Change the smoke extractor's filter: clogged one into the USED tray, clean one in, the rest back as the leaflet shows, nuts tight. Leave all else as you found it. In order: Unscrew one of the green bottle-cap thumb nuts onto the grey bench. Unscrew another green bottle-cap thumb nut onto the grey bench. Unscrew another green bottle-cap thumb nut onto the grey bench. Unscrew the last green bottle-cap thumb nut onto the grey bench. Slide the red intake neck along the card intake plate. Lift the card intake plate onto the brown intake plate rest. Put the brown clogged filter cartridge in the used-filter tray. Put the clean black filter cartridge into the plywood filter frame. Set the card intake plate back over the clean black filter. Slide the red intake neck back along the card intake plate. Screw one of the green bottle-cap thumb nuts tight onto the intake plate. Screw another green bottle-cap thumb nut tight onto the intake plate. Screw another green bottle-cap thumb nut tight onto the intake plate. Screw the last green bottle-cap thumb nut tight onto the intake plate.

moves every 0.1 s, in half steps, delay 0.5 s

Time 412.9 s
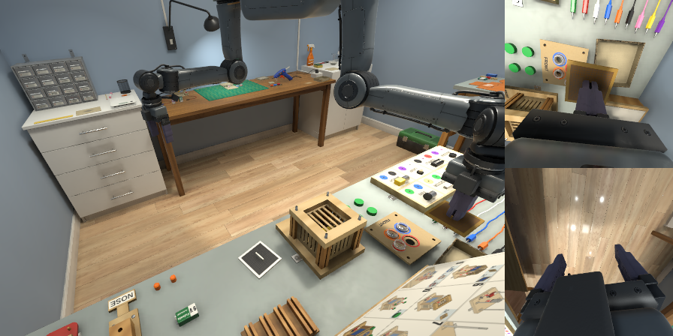C533 R406601467500600500424500565094e478553522 L614606349499600500550500414003e578549420

L504558497498494499500
L500532500
hold
hold
hold
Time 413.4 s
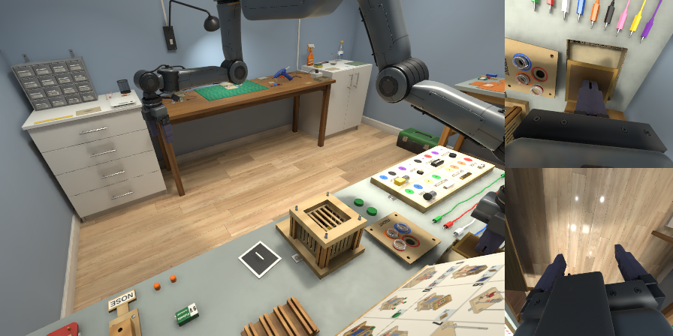C533 R407601466500600500424500565094e478553522 L625624338499600501556501417003e600542415

L501512498
L502526496
L502532496
L500532500
L500526500
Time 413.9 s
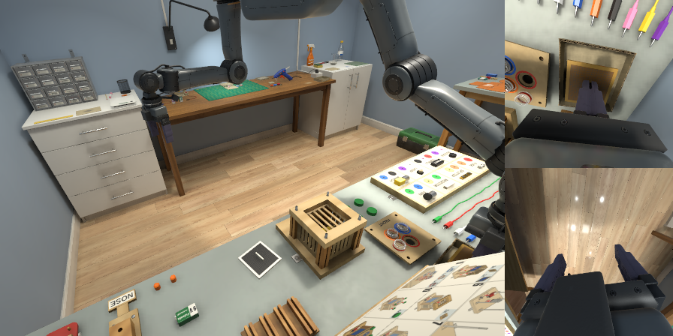C533 R407601466500600500424500565094e478553522 L625630338500600500557500418003e601542414

L498518499
L498510499
L500506500500498500521
hold
L501500498500500500500
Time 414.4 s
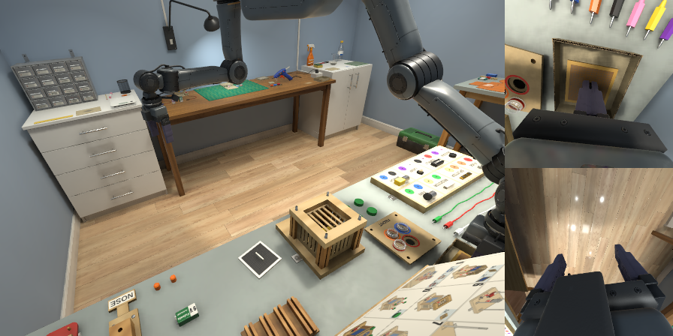C533 R407601466500600500424500565094e478553522 L625637338500600500557500418003e602540410

hold
hold
hold
hold
hold
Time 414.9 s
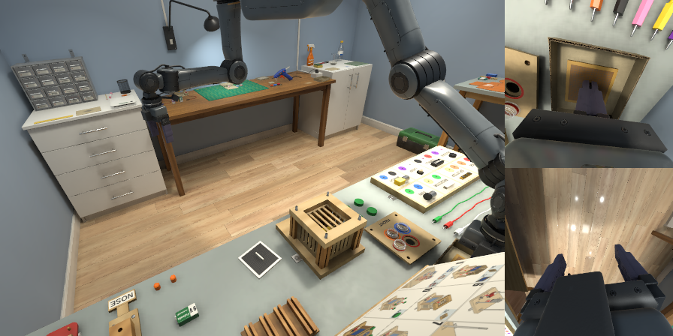C533 R407601466500600500424500565094e478553522 L625639337500600500558500419003e602539409

L500488500
L499474502
L497452501500504500500
L494432504500506500500
L489408510500506500500
L481394522502506501500e440530524
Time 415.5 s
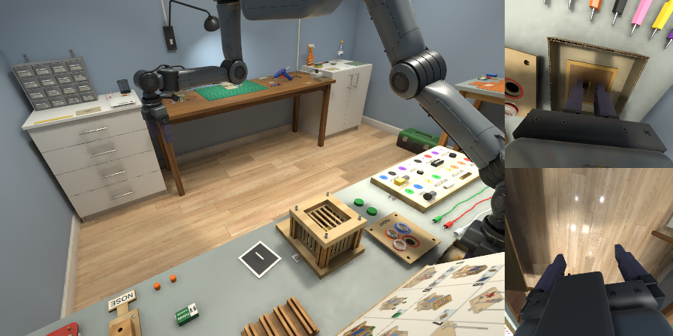C533 R407601466500600500424500565094e478553522 L625639337500600500558500418024e602539410

L468402538502508501500
L455424552502508501500
L452456557502506501500
L458480551502506501500
L474494530
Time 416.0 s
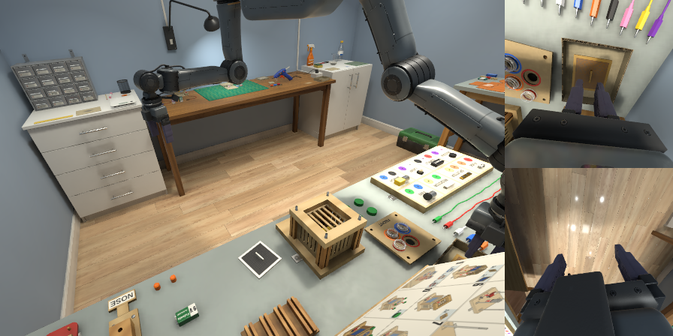C533 R407601466500600500424500565094e478553522 L623620339500600499554499416024e595545418

hold
hold
hold
B501499500
B503494500
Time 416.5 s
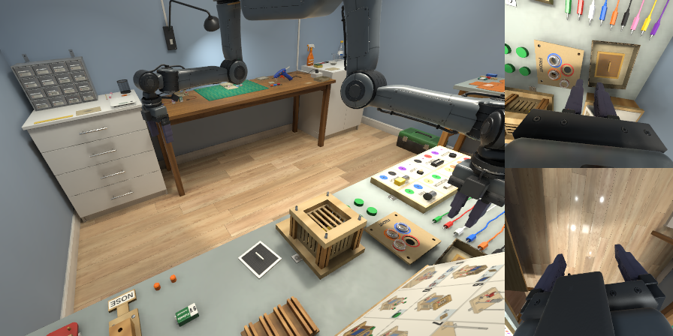C533 R407601466500600500424500565094e478553522 L613605352500600500549500413024e572550422

B509485500
B515474500
B521465500
B525457500
B529451500
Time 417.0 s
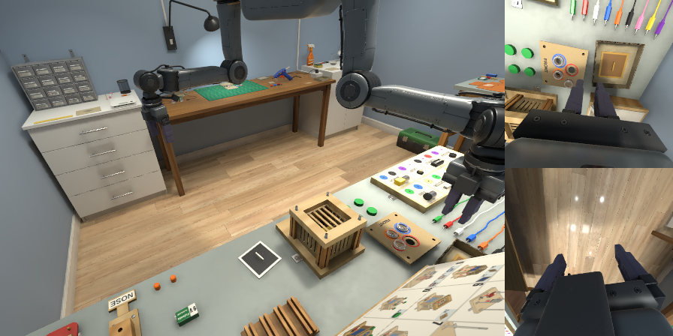C533 R407601466500600500424500565094e477553522 L612605352500600500549500413024e571550422

B531447500
L497500501 B532445500
B532445500
B531448500
B528453501
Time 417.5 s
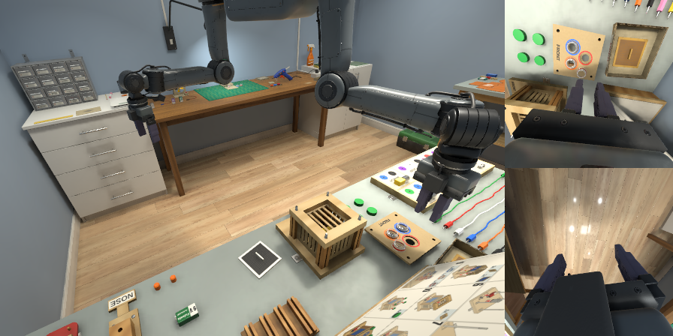C533 R386601470500600500424500565094e454553526 L592605355499600500549500413024e548550426

B523459501
B519467500
B513477500
B507488500
hold
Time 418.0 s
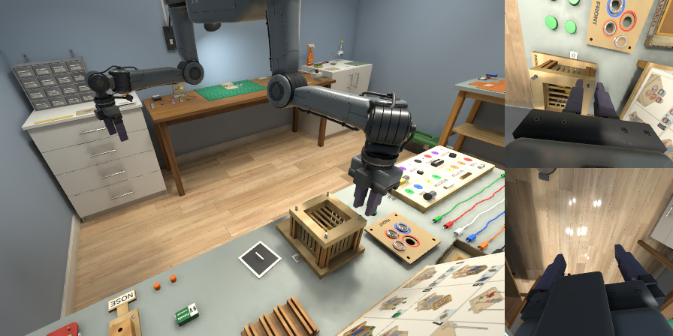C533 R352601476500600500424500565094e421553532 L557606362499600500549501413024e515550432

hold
hold
hold
hold
hold
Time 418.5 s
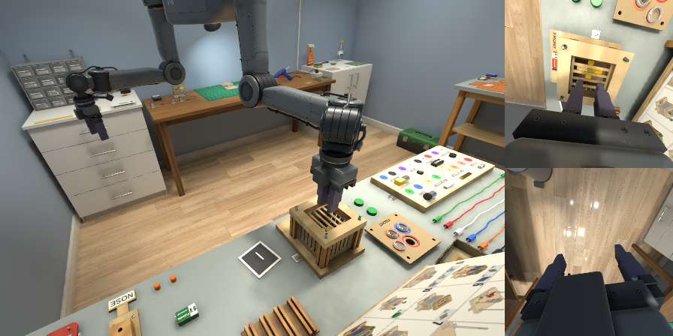C533 R337601479500600500424500565094e408553534 L542606365499600500549500413024e503550434

L470500492500456500500
L435500484500414500500
L403500475500400500500
L390500471500398500500
L383506470500398500500
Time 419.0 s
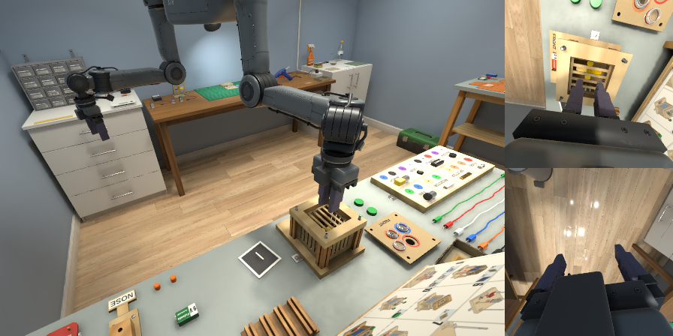C533 R338601479500600500424500565094e409553534 L543605364499600500549500413024e503550434

L385520471500398500500
L401550474500396500500
L423580480499400502500
L452594488499416502500
L477592493500436500500
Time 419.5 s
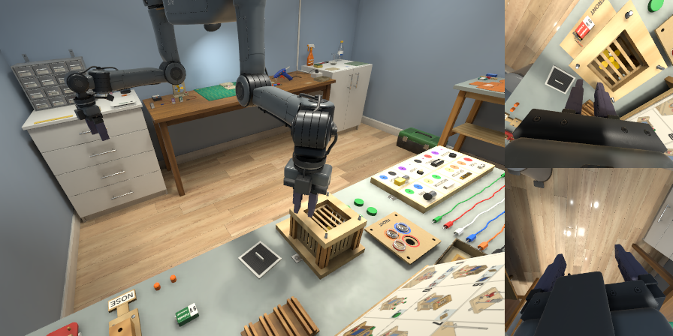C533 R337601478500600500424500565094e409553534 L521605359500600500597500475024e499552443

L491574496500466500500
L499554497
L500530500497498501500
L500510500
hold
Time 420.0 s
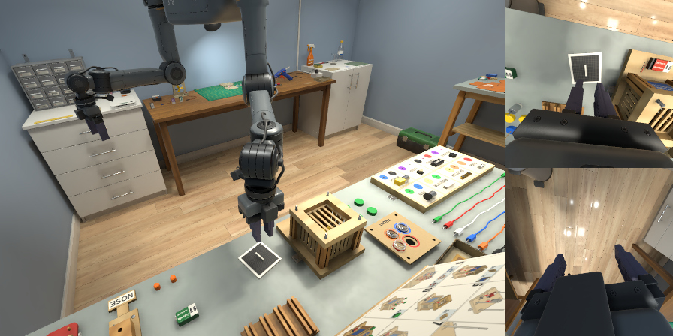C533 R337601479500600500424500565094e409553534 L500624354500600501581500558024e503552441

hold
hold
hold
hold
L503500499
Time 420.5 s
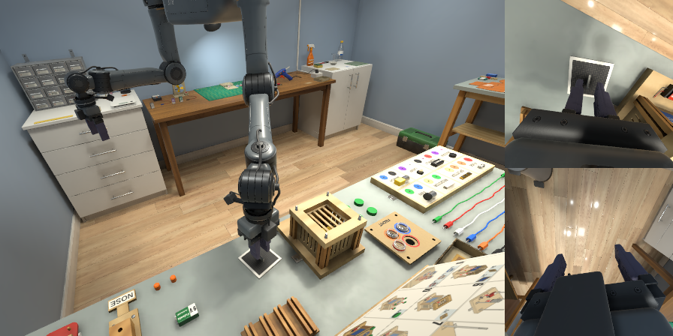C533 R337601479500600500424500565094e409553534 L499634354499600500575500566024e503551440

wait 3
L496512500500498500500
L493524501
L495526502500498500500
L500520500
L502514501
L500508500500500500476
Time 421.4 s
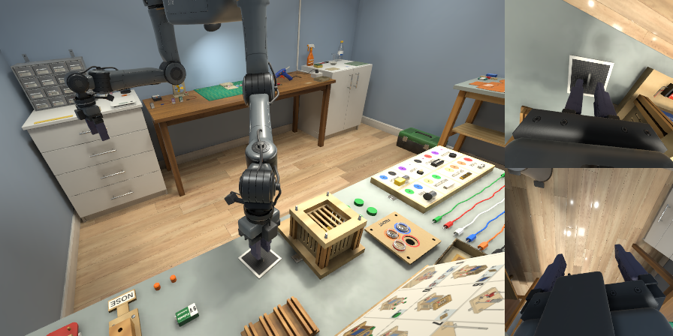C533 R337601479500600500424500565094e409553534 L500634353499600500575501566024e503551439

L500504500
hold
hold
hold
L499500502
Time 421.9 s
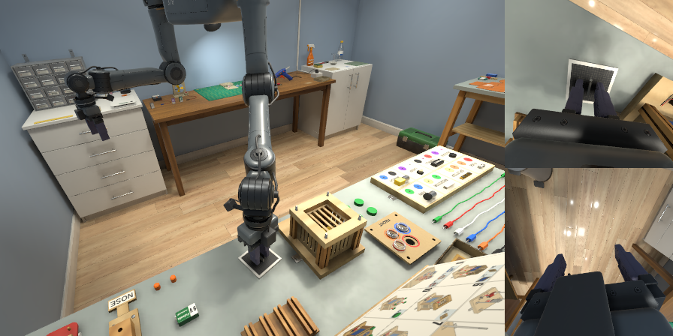C533 R338601478500600500424500565094e409553534 L499639354499600500574501567024e503551438

hold
hold
hold
L500492500
L500480500500502500500
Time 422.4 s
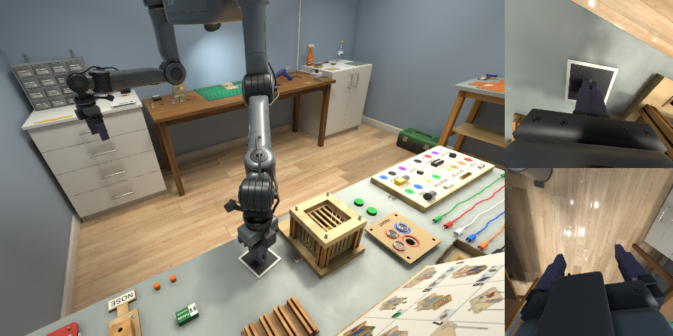C533 R337601479500600500424500565094e409553534 L499640354499600500574501567003e503551438

L502458501500512500500
L503434499500528500500
L505408498500556500500
L510390503502580501500
L528386507502590501500
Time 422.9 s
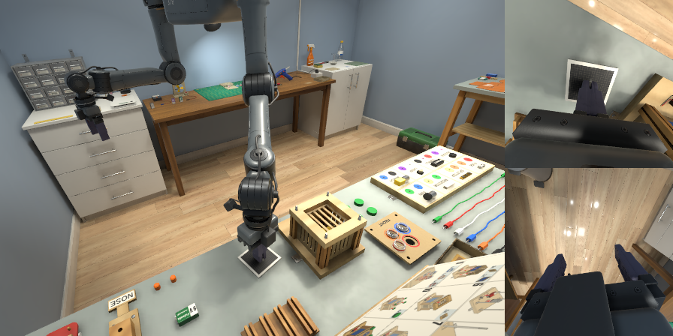C533 R337601479500600500424500565094e409553534 L499638354499600500574501567003e503551439

L548396510500592500500
L582436520501592498500
L607478527501592498500e488496479
L619498529500592500500
L616502527500590500500
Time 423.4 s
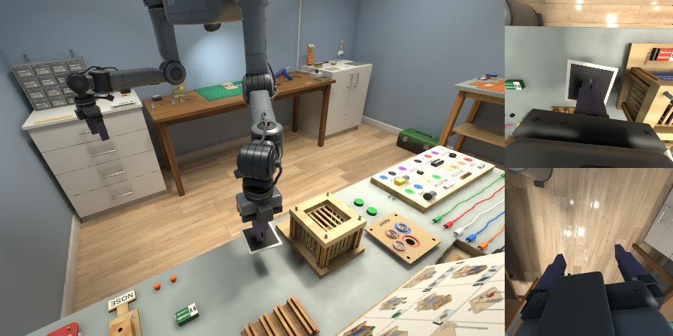C533 R337601479500600500424500565094e409553534 L502612354499600500599501517003e501552443

L603504526501584498500
L585506521501574498500
L557516515500546500500
L531526509
L513524506
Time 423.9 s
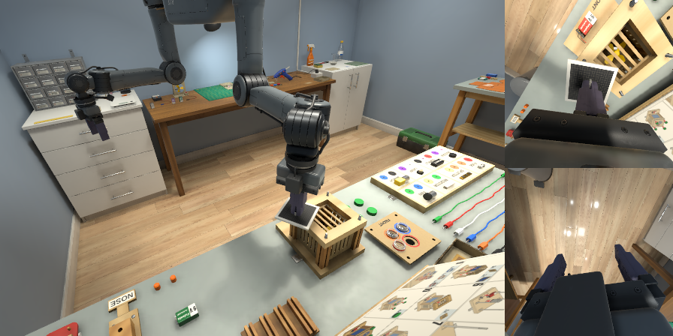C533 R338601478500600500424500565094e409553534 L529604361499600500576501435003e498551438

L504514502
L499506497
L498502499
hold
hold
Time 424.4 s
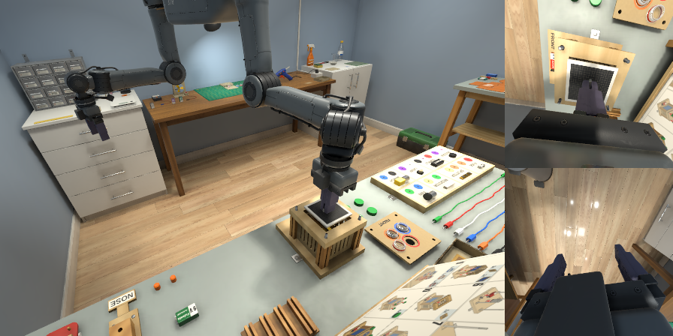C533 R338601479500600500424500565094e409553534 L544609365499600500549501413003e507550436

L498500499
hold
L498504499
L498506499
L500508500
L500508500
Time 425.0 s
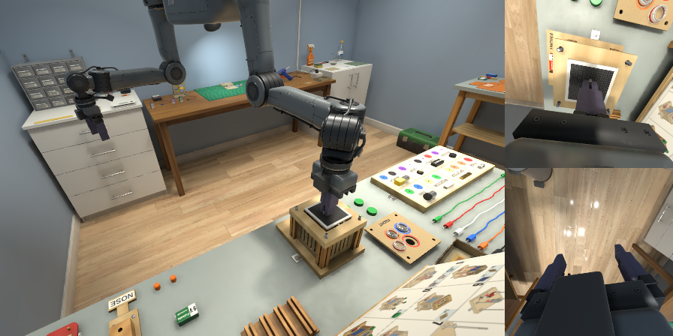C533 R337601479500600500424500565094e409553534 L543610364499600500549500413003e508550437

hold
hold
hold
L501506498
L500512500
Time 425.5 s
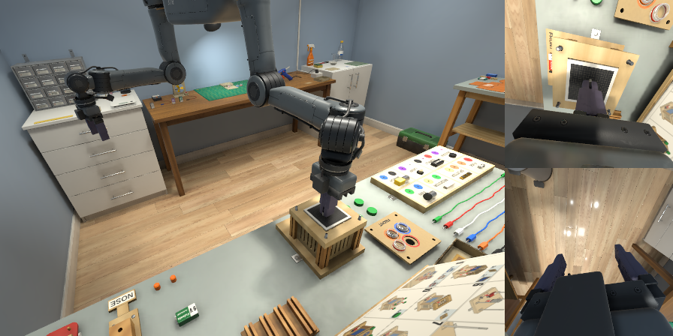C533 R337601479500600500424500565094e409553534 L543611364499600500549500413003e509550438

L500512500
L500510500
L500508500
L500506500500502500521
hold
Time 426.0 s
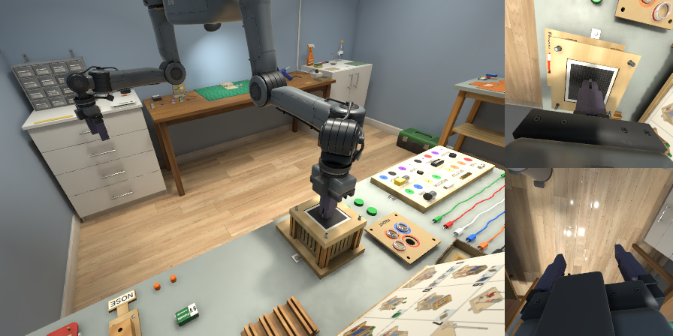C533 R337601478500600500424500565094e409553534 L543613364499600500549500413003e511550439

L498502499500500500500
hold
hold
hold
hold
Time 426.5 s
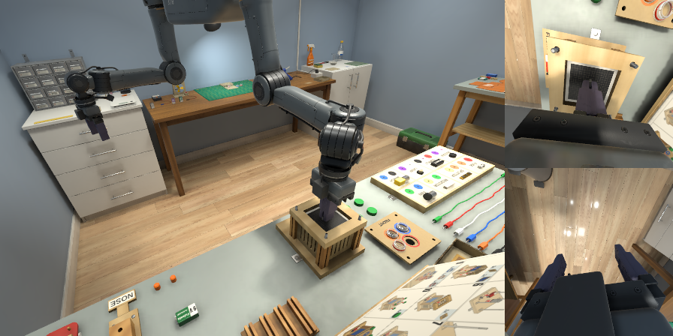C533 R338601478500600500424500565094e409553534 L543614364500600500548500412003e513550440

hold
L500484500
L504466502
L517456502
L538454505500500500540
L574468513500500500540
